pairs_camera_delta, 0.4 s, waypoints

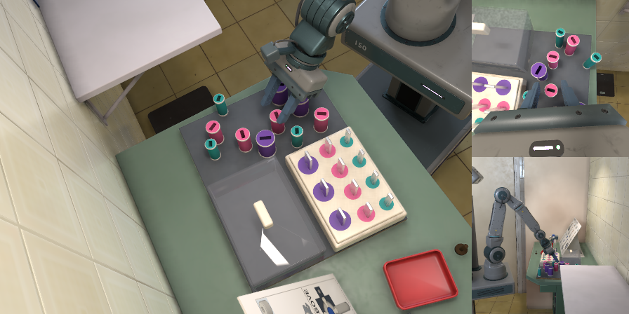R 77 -95 883, -33 65 69, -58 -71 40, 41. Camera 874, -13 -40 -91

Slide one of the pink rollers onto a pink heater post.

position x=+6 y=+15 z=+35 rotation rx=-0.5 ry=+0.3 rz=-0.1
